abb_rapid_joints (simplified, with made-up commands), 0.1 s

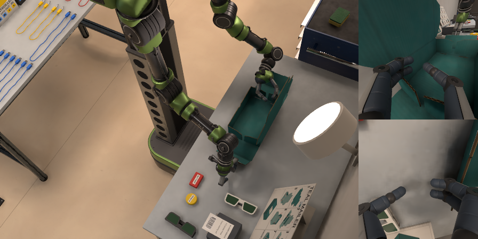R joints 11 1 76 -32 -68 -89, 465 -327 28, 10 16 -98, -1 99 16, 44, tips 0 -32 130, 12 30 130, -12 29 130. L joints 16 5 45 67 -94 -48, 462 94 85, 61 -78 -14, -78 -58 -23, 19, tips 0 18 145, 12 -18 146, -12 -18 146. Torso joints 807. Base. Camera 821 -953 1832, -34 37 -86, 85 51 -12
T_ROB_R: MoveAbsJ [11.1,0.8,75.7,-31.9,-67.6,-89.1], v10, fine, tool0;
T_ROB_R: g_MoveTo 44.1;
T_ROB_R: Set_thumb [0.0,-31.7,129.6];
T_ROB_R: Set_index [11.5,30.1,130.5];
T_ROB_R: Set_middle [-11.5,28.9,130.1];
T_ROB_L: MoveAbsJ [16.5,5.5,44.9,66.8,-94.2,-48.3], v10, fine, tool0;
T_ROB_L: g_MoveTo 19.4;
T_ROB_L: Set_thumb [0.0,18.4,145.4];
T_ROB_L: Set_index [11.5,-17.8,146.4];
T_ROB_L: Set_middle [-11.5,-18.4,146.1];
Set_torso [807.5];
Set_base [0.0,0.0,0.0];

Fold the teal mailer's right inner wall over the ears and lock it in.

T_ROB_R: MoveAbsJ [9.1,0.0,78.0,-27.2,-69.8,-89.9], v200, fine, tool0;
T_ROB_R: g_MoveTo 44.9;
T_ROB_R: Set_thumb [0.0,-31.9,129.6];
T_ROB_R: Set_index [11.5,30.3,130.3];
T_ROB_R: Set_middle [-11.5,30.3,130.3];
T_ROB_L: MoveAbsJ [16.6,6.1,42.6,67.2,-94.0,-50.2], v100, fine, tool0;
T_ROB_L: g_MoveTo 19.5;
T_ROB_L: Set_thumb [0.0,19.2,145.2];
T_ROB_L: Set_index [11.5,-18.2,146.6];
T_ROB_L: Set_middle [-11.5,-17.1,145.7];
Set_base [-0.1,-0.2,0.0];
